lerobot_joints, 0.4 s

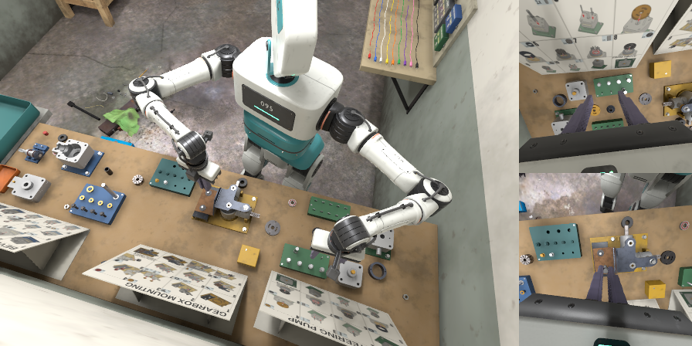R joints 93 23 -81 100 95 -100 -109, 422 -58 178, 0 0 -100, -12 99 0, 11. L joints 97 75 -78 106 97 -107 53, 400 400 213, 0 0 -100, 35 -94 0, 60. Torso joints 391. Base. Camera 674 333 1090, -39 -26 -88, -59 81 2
{"right_j1.pos": 93.1, "right_j2.pos": 22.7, "right_j3.pos": -80.8, "right_j4.pos": 100.2, "right_j5.pos": 94.9, "right_j6.pos": -99.9, "right_j7.pos": -109.0, "right_grip.pos": 9, "left_j1.pos": 96.9, "left_j2.pos": 75.2, "left_j3.pos": -78.4, "left_j4.pos": 106.2, "left_j5.pos": 96.9, "left_j6.pos": -106.9, "left_j7.pos": 52.6, "left_grip.pos": 47, "t1.pos": 391.0, "forward.pos": 0.0, "left.pos": 0.0, "turn_left.pos": 0.0}

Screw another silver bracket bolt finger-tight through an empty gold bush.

{"right_j1.pos": 92.4, "right_j2.pos": 11.2, "right_j3.pos": -80.0, "right_j4.pos": 93.9, "right_j5.pos": 92.8, "right_j6.pos": -100.3, "right_j7.pos": -142.6, "right_grip.pos": 0, "left_j1.pos": 96.9, "left_j2.pos": 75.3, "left_j3.pos": -78.4, "left_j4.pos": 106.2, "left_j5.pos": 96.9, "left_j6.pos": -106.8, "left_j7.pos": 52.6, "left_grip.pos": 47, "t1.pos": 391.0, "forward.pos": 0.0, "left.pos": 0.1, "turn_left.pos": 0.0}
